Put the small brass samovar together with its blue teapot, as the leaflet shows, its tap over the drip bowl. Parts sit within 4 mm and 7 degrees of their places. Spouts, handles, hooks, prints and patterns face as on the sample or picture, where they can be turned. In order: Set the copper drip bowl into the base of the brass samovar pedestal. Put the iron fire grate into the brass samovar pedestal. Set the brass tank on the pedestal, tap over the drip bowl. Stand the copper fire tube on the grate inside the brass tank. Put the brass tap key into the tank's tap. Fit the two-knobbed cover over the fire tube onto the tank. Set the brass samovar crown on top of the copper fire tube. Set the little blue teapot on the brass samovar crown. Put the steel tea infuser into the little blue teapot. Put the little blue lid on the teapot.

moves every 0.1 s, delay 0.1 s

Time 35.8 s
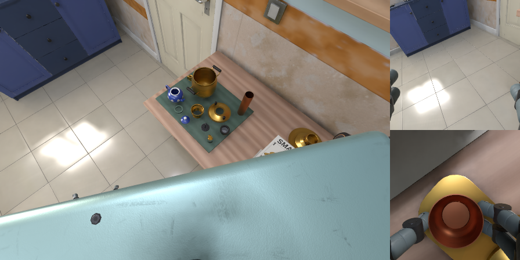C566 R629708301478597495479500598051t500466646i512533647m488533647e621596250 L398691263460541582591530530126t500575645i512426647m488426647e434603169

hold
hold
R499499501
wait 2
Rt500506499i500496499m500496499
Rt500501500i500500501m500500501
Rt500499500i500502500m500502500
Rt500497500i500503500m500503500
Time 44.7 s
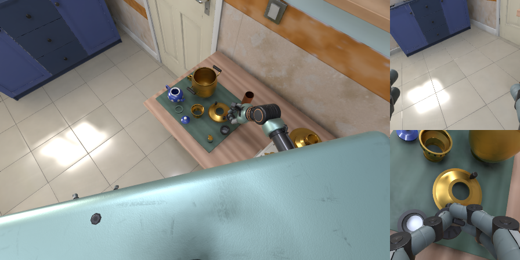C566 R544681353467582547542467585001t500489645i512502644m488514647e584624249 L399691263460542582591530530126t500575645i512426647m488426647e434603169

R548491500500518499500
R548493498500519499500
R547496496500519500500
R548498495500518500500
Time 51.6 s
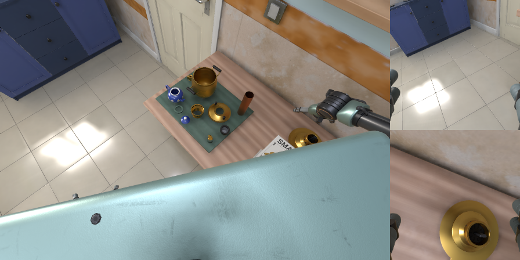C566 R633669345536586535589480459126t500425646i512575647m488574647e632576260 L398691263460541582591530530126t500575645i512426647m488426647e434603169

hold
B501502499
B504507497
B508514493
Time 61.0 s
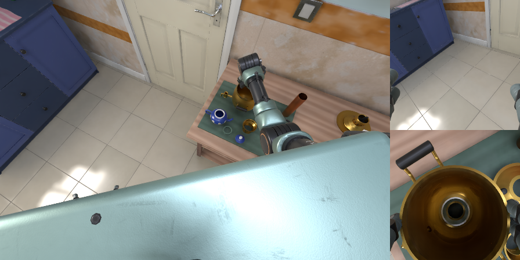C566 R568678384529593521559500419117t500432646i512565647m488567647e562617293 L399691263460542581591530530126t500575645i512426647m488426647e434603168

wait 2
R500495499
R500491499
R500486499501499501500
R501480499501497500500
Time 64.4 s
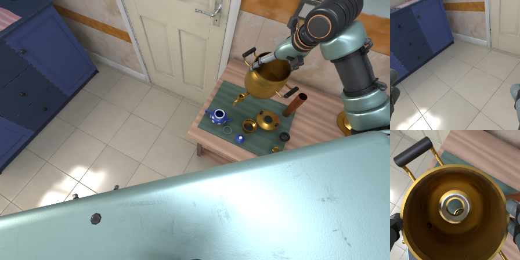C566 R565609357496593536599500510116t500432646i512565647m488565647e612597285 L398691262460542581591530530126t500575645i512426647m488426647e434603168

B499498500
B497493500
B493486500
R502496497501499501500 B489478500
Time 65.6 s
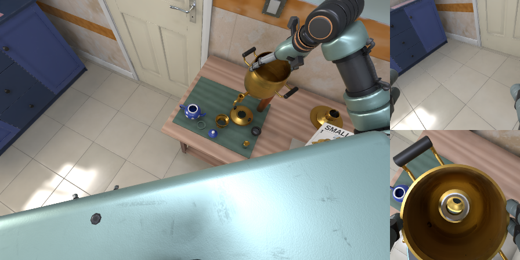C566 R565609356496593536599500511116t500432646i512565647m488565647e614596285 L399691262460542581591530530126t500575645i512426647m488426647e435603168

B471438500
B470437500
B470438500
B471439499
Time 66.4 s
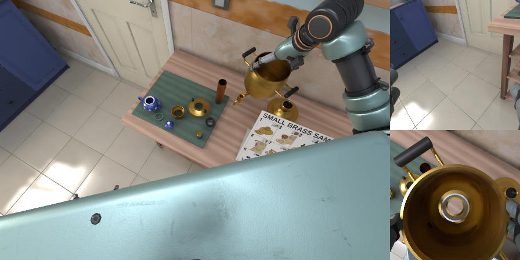C566 R565610357495593536599501511116t500432646i512565647m488566647e615597284 L398691262459541581591530530126t500575645i512426647m488426647e437603168

B480459500
B484466500
B487471500
B490479500
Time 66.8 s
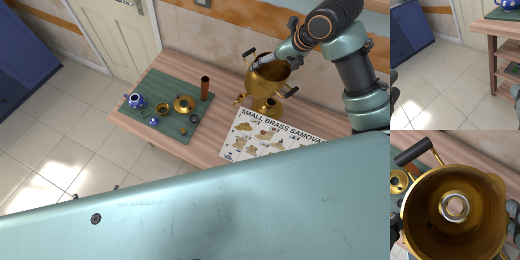C566 R565610357495593536599501511116t500432646i512565647m488566647e613597285 L398691262459541581591530530126t500575645i512426647m488426647e435603168

B494486500
B497494500
hold
hold
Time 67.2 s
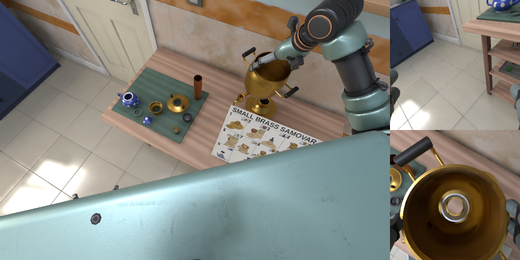C566 R564610357495593536599501511116t500432646i512565647m488566647e611597285 L397691262459541581591530530126t500575645i512426647m488426647e432603168

Rt500529503i500474503m500474503
hold
hold
hold
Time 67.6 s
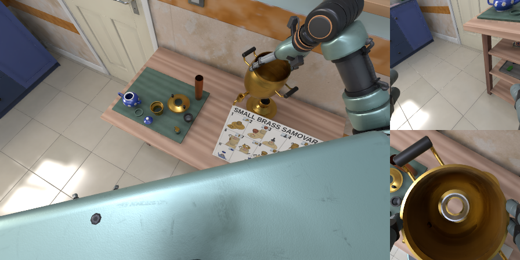C566 R565609357496593536599500511116t500432646i512565647m488565647e613597285 L399691262460542581591530530126t500575645i512426647m488426647e435603168

hold
hold
hold
R508498502500503500500
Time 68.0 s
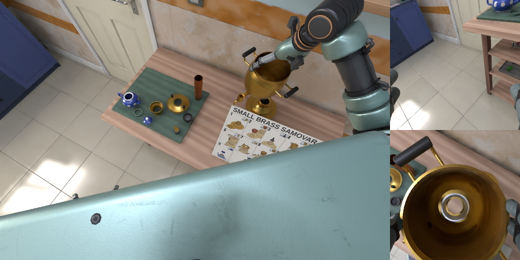C566 R565610357495593536599501511116t500432646i512565647m488565647e612597285 L398691262460542581591530530126t500575645i512426647m488426647e434603168

R520502506500507500500
R528510505500511500500
R531518501501513499500
R529530500
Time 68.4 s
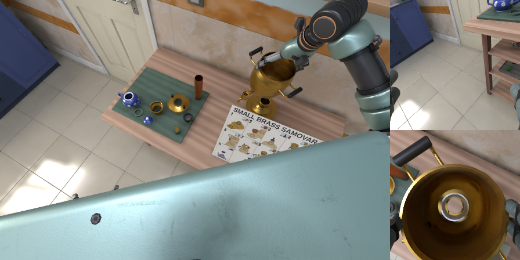C566 R571611359498593536600500504116t500432646i512565647m488565647e619590282 L399691262460542581591530530126t500575645i512426647m488426647e434603168

R523538501500499499500
R521540504500491499500
R521537508500486499500
R522527510500483500500
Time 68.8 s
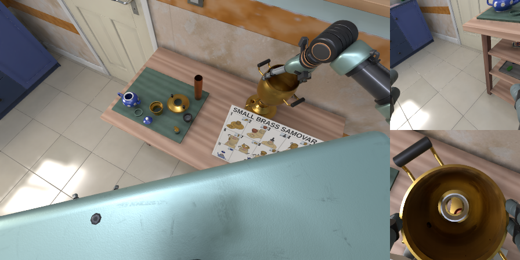C566 R584630361501593536600498500116t500431646i512565647m488565647e627581274 L398691263460542581591530530126t500575645i512426647m488426647e434603168

R522517511501482500500
R521507511501482499500
R521503510501483499500
R521498509501484500500
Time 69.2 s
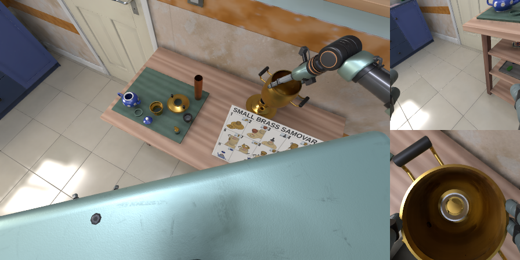C566 R593640365494593535597498523116t500432646i512565647m488565647e629578272 L398691262460542581591530530126t500575645i512426647m488426647e434603168

R521497508500485500500
R523497508500486499500
R523499506501487499500
R525501505501487499500
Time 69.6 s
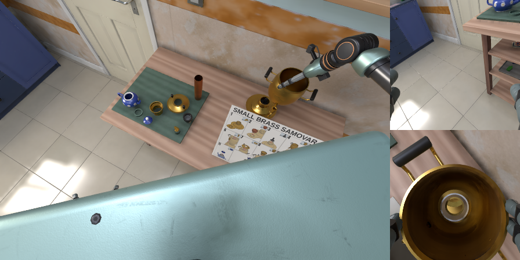C566 R603641370486593533589498546116t500431646i512565647m488565647e629578274 L398691262460542581591530530126t500575645i512426647m488426647e434603168

R527503504501487499500
R528505502500488499500
R527505500500489499500
R522504499501491499500
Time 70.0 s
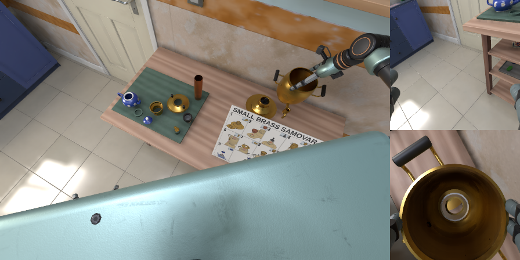C566 R615644373480593530578496562116t500431646i512565647m488565647e626581276 L398691262460542581591530530126t500575645i512426647m488426647e434603168

R515502499501494499500
R507499498
R501496498500499500500
hold
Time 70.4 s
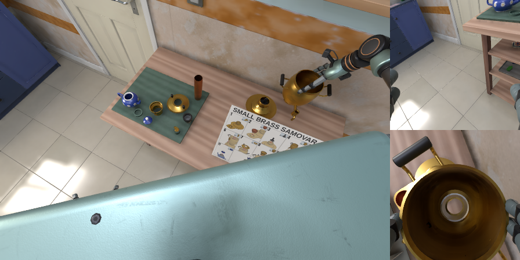C566 R624648373478593528570495571116t500431646i512565647m488565647e624583278 L398691262460542581591530530126t500575645i512426647m488426647e433603168

hold
hold
hold
hold
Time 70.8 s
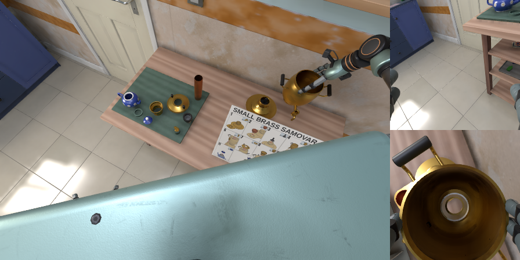C566 R624648373477593528570495571116t500431646i512565647m488565647e624583279 L398691262460542581591530530126t500575645i512426647m488426647e433603168

R499494498
hold
hold
hold
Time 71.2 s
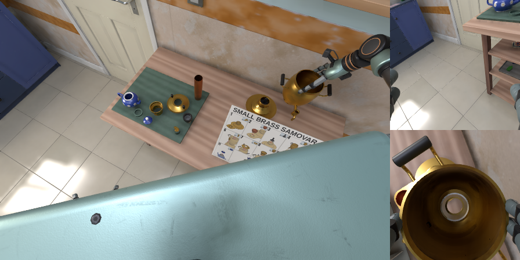C566 R624648373477593528570495571116t500431646i512565647m488565647e624583279 L398691262460542581591530530126t500575645i512426647m488426647e433603168

R488498501
R476500504
R467501507
R464502509
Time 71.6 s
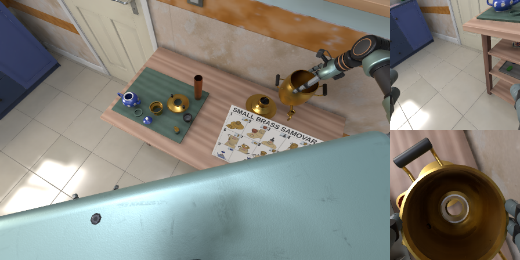C566 R619649375478593528570495571116t500431646i512565647m488565647e622586279 L398691262460542581591530530126t500575645i512426647m488426647e433603168

R462503508
R465502507
R470501506
R478500504
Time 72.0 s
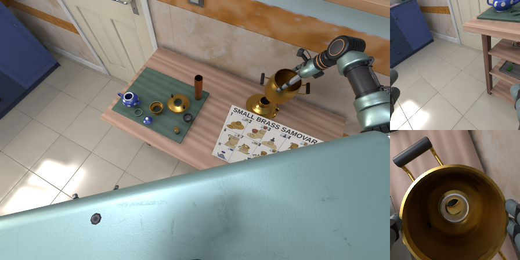C566 R602652379478593528570495571116t500431646i512565647m488565647e615595282 L398691262460542581591530530126t500575645i512426647m488426647e434603168

R488497501
hold
R499495498
hold
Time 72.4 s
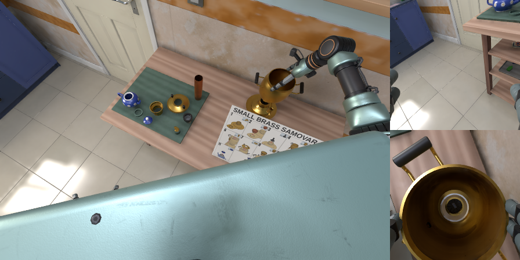C566 R598653380478593528570495571116t500431646i512565647m488565647e611598284 L398691262460542581591530530126t500575645i512426647m488426647e434603168

R499497498
R499505498
R498514498
R498516498
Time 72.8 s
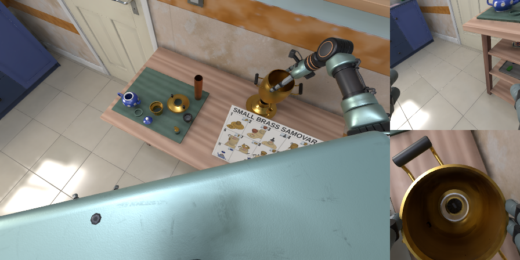C566 R598656380477593528570496571116t500431646i512565647m488565647e610599284 L398691262460542581591530530126t500575645i512426647m488426647e434603168

R499513498
R500510498
R499507498
R499502499499500499500
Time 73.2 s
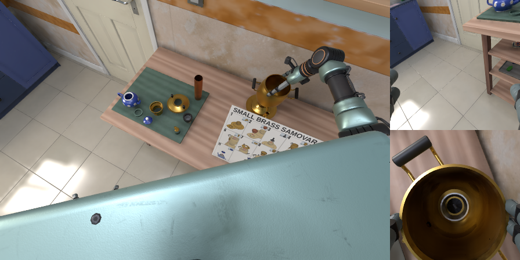C566 R598664380477593528570496571116t500431646i512565647m488565647e607602284 L398691262460542581591530530126t500575645i512426647m488426647e434603168

R498499501497500499500
R497498503496500499500
R497497504497500499500
R497497503497500499500
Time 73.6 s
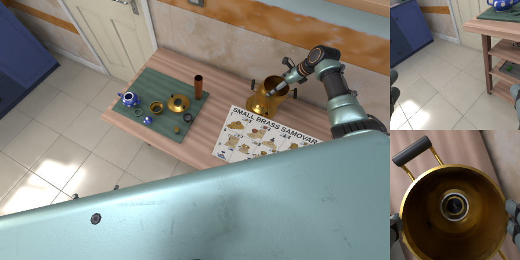C566 R597666382479595524570498572116t500431646i512565647m488565647e603603288 L398691262460542581591530530126t500575645i512426647m488426647e434603168

R498497501498500499500
R499497499499500499500
hold
hold
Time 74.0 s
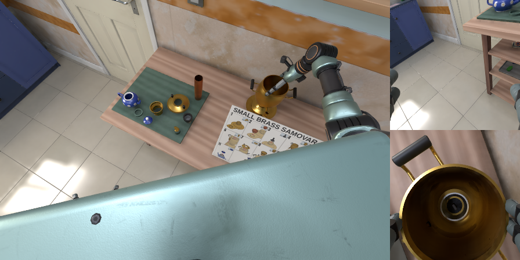C566 R597666383480596521570499572116t500431646i512565647m488565647e601603291 L398691262460542581591530530126t500575645i512426647m488426647e434603168

hold
R499499499t500515503i500488502m500487502
Rt500501500i500500501m500500501
Rt500499500i500502500m500502500
Rt500498500i500502500m500503500
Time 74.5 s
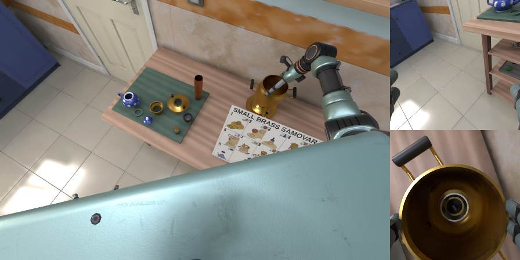C566 R597666384480596521570498572118t500431646i512566647m488566647e600603292 L398691262460542581591530530126t500575645i512426647m488426647e434603168

Rt500497500i500503500m500503500
Rt500495500i500508499m500508499
Rt500493498i500509498m500508498
R499499499i500506498m500506498
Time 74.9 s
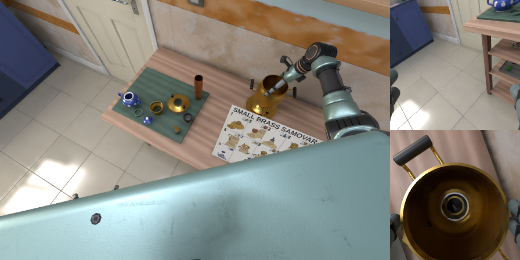C566 R597666383480596521570498572126t500427646i512571647m488571647e600603292 L398691263460542581591530530126t500575645i512426647m488426647e434603169

hold
Ri500501499m500502499
hold
hold
hold
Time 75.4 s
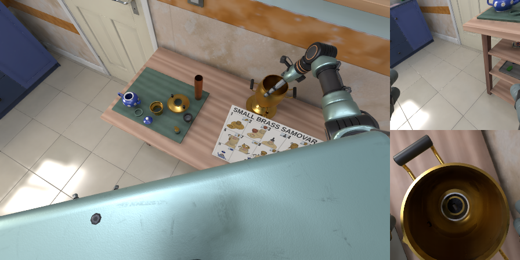C566 R597666383480596521570499572126t500421644i512577645m488577645e600603292 L398691263460542581591530530126t500575645i512426647m488426647e434603169

hold
R500494499
R500486499
R497477499t500511502i500492502m500492502
R494471499501500502500t500515502i500488502m500489502
R483471501503499503500t500515501i500490501
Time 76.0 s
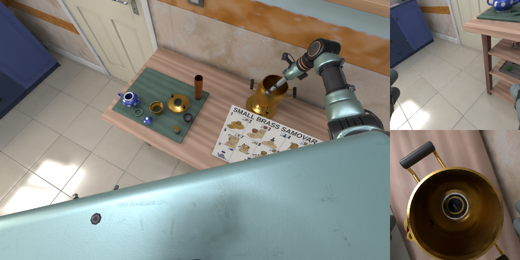C566 R596661383480596521570498572126t500423644i512576645m488576645e602602292 L398691263460542581591530530126t500575645i512426647m488426647e434603168

R466477505505499504500t500510500i500487500m500487500
R455485506505499505500t500506500i500488500m500488500
R450490507504499505500t500505500i500488500m500488500
R449493507504499505500t500504500i500488500m500488500
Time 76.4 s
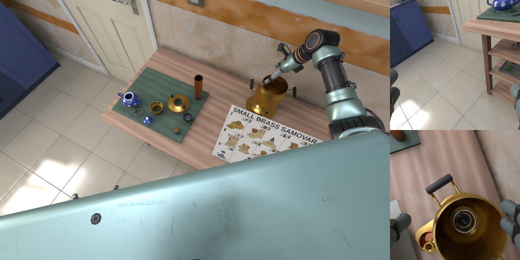C566 R586652385475593526569498572106t500439646i512561647m488562647e601604291 L398691263460541582591530530126t500575645i512426647m488426647e434603169

R449495508504499505500t500504500i500488500m500488500
R451498507505499505500t500506500i500488500m500488500
R451500506505499505500t500508500i500488500m500488500
R451501506505500506500t500509500i500495500m500495500
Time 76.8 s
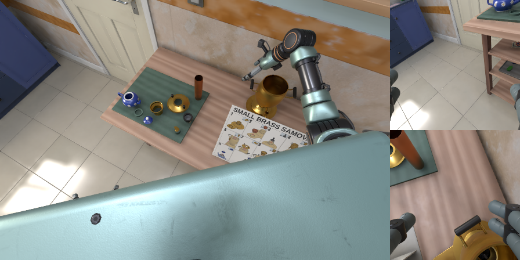C566 R564649389468590531568499573086t500444646i512547647m488548647e590610292 L399691263460542581591530530126t500575645i512426647m488426647e434603168

R451501507505500506500t500509500i500495500m500495500
R451503507505499506500t500509500i500497500m500496500
R451505507505499506500t500509500i500497500
R451508506505499506500t500501500i500496500m500496500
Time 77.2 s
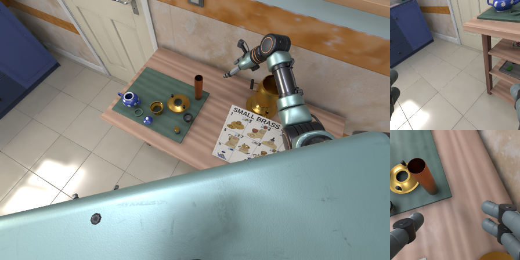C566 R540650392460583538568499574066t500456646i512538647m488539647e576615293 L399691263460542581591530530126t500575645i512426647m488426647e434603169

R451510506505499506500t500510499i500490499m500490499
R454513506505499505500t500503500i500498500m500498500
R458516506504499505500t500513498i500493499m500493499
R464516504504499505500t500499500i500505500m500505500
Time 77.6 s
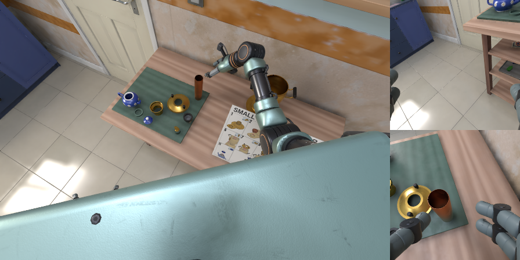C566 R518655396452577543566500575051t500464645i512531646m488532646e561617293 L399691263460542581591530530126t500575645i512426647m488426647e434603168

R473514502503500504500
R485508501
R495502500
hold
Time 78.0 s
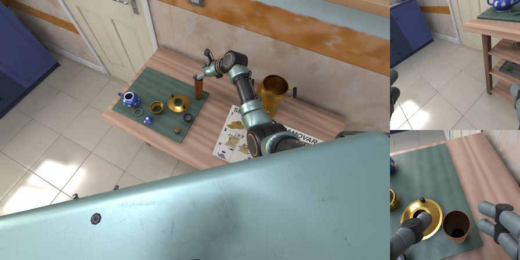C566 R506661397448572545566500575055t500464645i512535646m488535646e553617293 L399691263460542581591530530126t500575645i512426647m488426647e435603168

hold
hold
hold
R502500500
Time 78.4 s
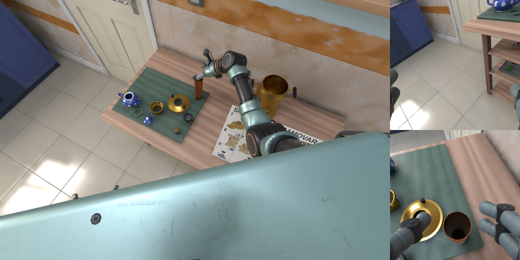C566 R505661398448572545566500575056t500463645i512536646m488536646e552617293 L399691263460542581591530530126t500575645i512426647m488426647e434603168

hold
hold
R501499499
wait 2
R501507499501500500500
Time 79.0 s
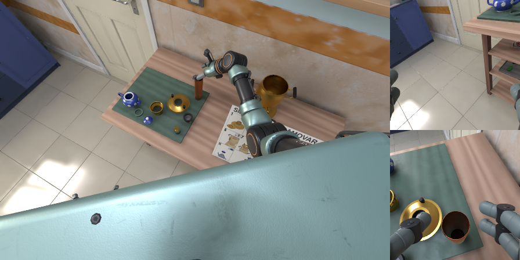C566 R506662398448572545566500575056t500463645i512536646m488536646e553617293 L399691263460542581591530530126t500575645i512426647m488426647e434603168

R502518499501499500500
R501523498
R501521499
R501518499
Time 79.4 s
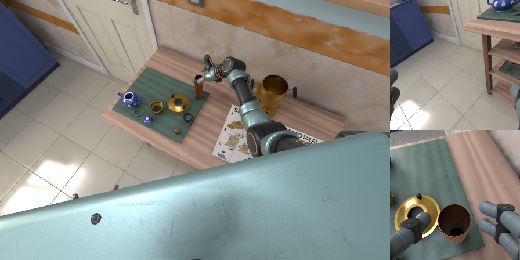C566 R506670398448572545565500576056t500463645i512536646m488536646e553617294 L399691263460542581591530530126t500575645i512426647m488426647e434603168

R500514499
R500508499
hold
R501499499
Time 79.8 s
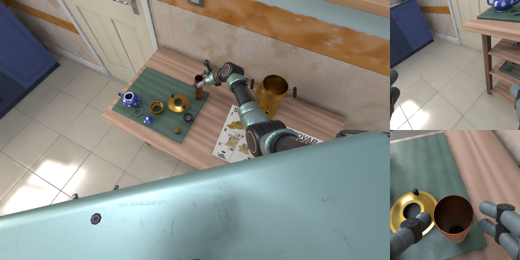C566 R506675398448572545565500576056t500463645i512536646m488536646e552616295 L399691263460542581591530530126t500575645i512426647m488426647e434603168

Rt500502500i500498500m500498500
Rt500505500i500495500m500495500
hold
Rt500505500i500495500m500496500
Rt500505500i500496500m500496500
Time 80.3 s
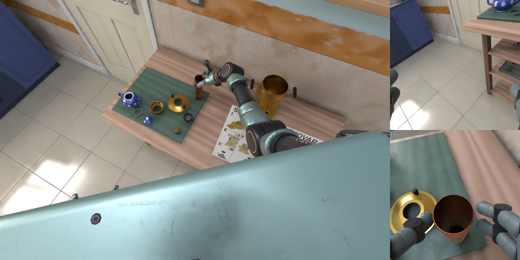C566 R506675398448572545565500576049t500467645i512533646m488533646e552616295 L399691263460542581591530530126t500575645i512426647m488426647e434603168

Rt500505500i500496500m500496500
Rt500501500i500496500m500496500
Rt500499500i500496500m500496500
Ri500496500m500496500
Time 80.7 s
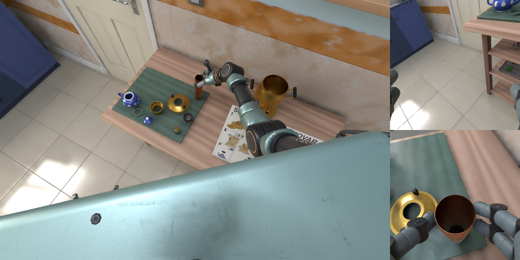C566 R506675398448572545565500576041t500471646i512528646m488528646e552616295 L399691263460542581591530530126t500575645i512426647m488426647e434603168

Ri500496500m500496500
Ri500501500m500496500
Rt500503500i500499500m500499500
Rt500507498i500497499m500498499
Rt500511497i500493498m500495498
Ri500493498m500493498
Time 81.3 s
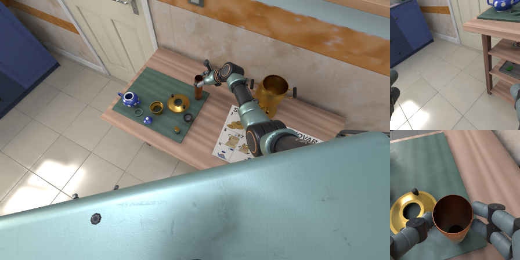C566 R506675398448572545565500576039t500470646i512526646m488526646e552616295 L399691263460542581591530530126t500575645i512426647m488426647e434603168

Ri500492498
Rt500509498
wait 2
R500491499
R501482499
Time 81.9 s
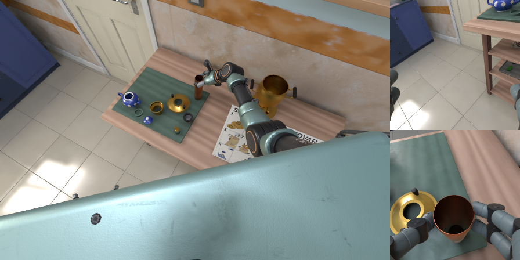C566 R506675398448572545565500576037t500471645i512525646m488525646e552616295 L399691263460542581591530530126t500575645i512426647m488426647e434603168

R501475499501502500500
R504472498501505500500
R515468497500509501500
R529466496500514500500
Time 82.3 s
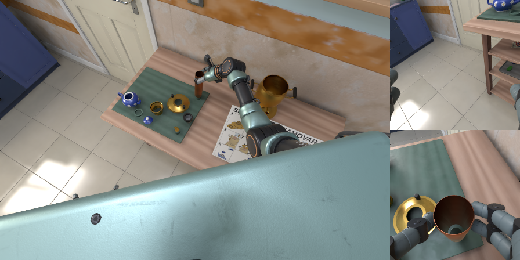C566 R507666397449572548568499573037t500471645i512525646m488525646e553618292 L399691262460542581591530530126t500575645i512426647m488426647e434603168

R539468495500516500500
R543471494500515500500
R545471494500515500500
R545470493501516500500
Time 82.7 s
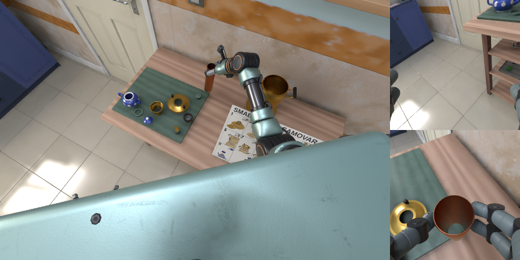C566 R522653396461572557582500557037t500471645i512526646m488525646e562621285 L399691262460542582591530530126t500575645i512426647m488426647e434603168

R543471492501516500500
R542471491500516500500
R542469491500517500500
R543469491500517500500
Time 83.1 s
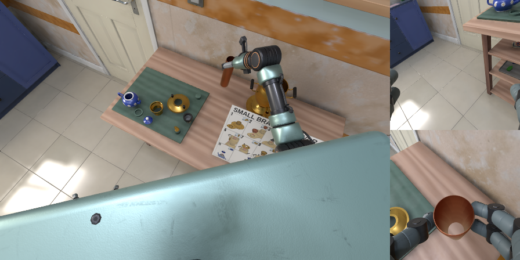C566 R542641393476572565594499535037t500471645i512525646m488525646e575621281 L399691263460542582591530530126t500575645i512426647m488426647e434603168

R543469490500517500500
R543470489500518500500
R542473489500518500500
R543477489500518500500
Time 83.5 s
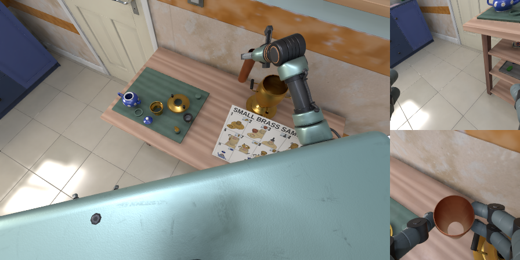C566 R559629390491572569599500513037t500471645i512526646m488525646e591616280 L399691263460542582591530530126t500575645i512426647m488426647e434603168

R543483488500519500500
R543488488500519500500
R541494489500518500500
R540497491500517499500
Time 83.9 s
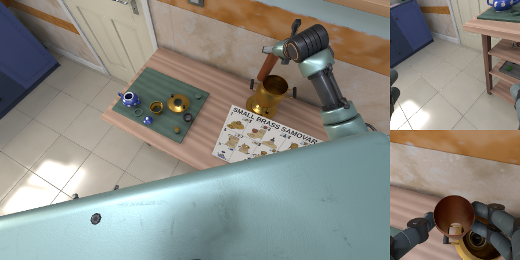C566 R581621385513572568598500481037t500471645i512526646m488525646e606606279 L398691263460542582591530530126t500575645i512426647m488426647e434603168

R532500493500513499500
R523500495500510500500
R511500497
hold
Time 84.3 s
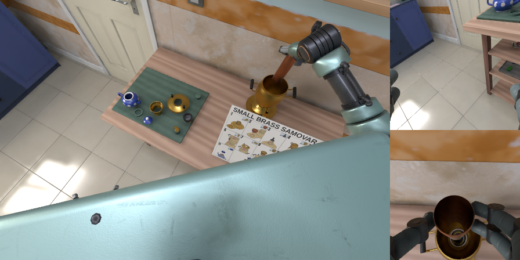C566 R596621382527572564592500462037t500471645i512526646m488525646e615598277 L398691263460542582591530530126t500575645i512426647m488426647e434603168

R499498499
hold
R499499499
R498506499497500500500
